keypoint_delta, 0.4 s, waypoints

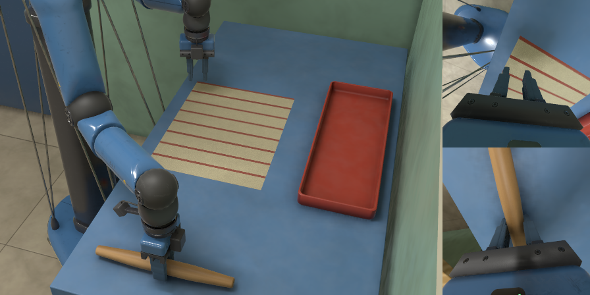R -113 944 743, 0 100 0, 28 0 96, 32. L -62 890 1385, 0 100 0, 100 0 0, 30. Base. Camera 957, 0 64 77, 100 -1 0

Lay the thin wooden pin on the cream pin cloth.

R502465510509500531491500470 L500500500500501493501501506 B500500500
